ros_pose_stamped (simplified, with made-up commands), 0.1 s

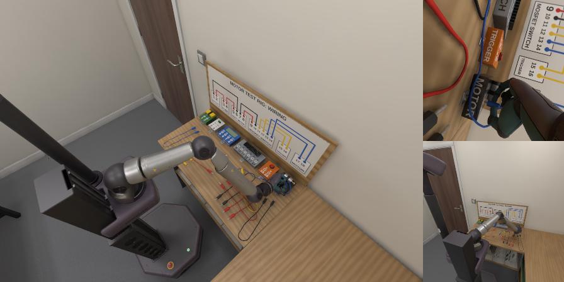R 699 -398 876, 61 -65 -44, 74 67 4, 1, tips 16 36 106, 20 57 109, 7 45 63, -10 43 56, -22 42 51. Base. Camera 174 -523 1862, 33 50 -80, 78 -62 -7
pose: {position: {x: 0.6990, y: -0.3979, z: 0.8759}, orientation: {x: 0.353, y: 0.773, z: -0.200, w: 0.488}}
gripper: {position: 0.0008}
thumb: {thumb_x: 0.0158, thumb_y: 0.0356, thumb_z: 0.1060}
index: {index_x: 0.0199, index_y: 0.0574, index_z: 0.1087}
middle: {middle_x: 0.0067, middle_y: 0.0454, middle_z: 0.0630}
ring: {ring_x: -0.0100, ring_y: 0.0431, ring_z: 0.0557}
little: {little_x: -0.0218, little_y: 0.0415, little_z: 0.0508}
base: {forward: 0.0000, left: 0.0000, turn_left: 0.000}

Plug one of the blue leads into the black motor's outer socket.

pose: {position: {x: 0.6962, y: -0.3991, z: 0.8680}, orientation: {x: 0.352, y: 0.774, z: -0.201, w: 0.487}}
gripper: {position: 0.0000}
thumb: {thumb_x: 0.0224, thumb_y: 0.0581, thumb_z: 0.0915}
index: {index_x: 0.0239, index_y: 0.0354, index_z: 0.0917}
middle: {middle_x: 0.0067, middle_y: 0.0454, middle_z: 0.0634}
ring: {ring_x: -0.0104, ring_y: 0.0427, ring_z: 0.0557}
little: {little_x: -0.0214, little_y: 0.0412, little_z: 0.0512}
